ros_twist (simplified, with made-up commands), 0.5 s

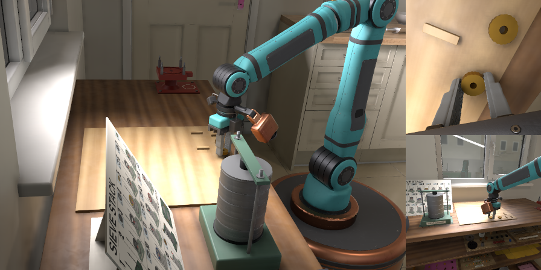R 560 56 29, 0 0 -100, -91 -42 0, 28. Camera 1098 1099 647, -37 -82 -44, -93 37 7

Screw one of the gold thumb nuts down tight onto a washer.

twist: {linear: {x: -0.001, y: 0.000, z: 0.036}, angular: {x: 0.00, y: 0.00, z: 0.00}}
gripper: {position: 0.020}
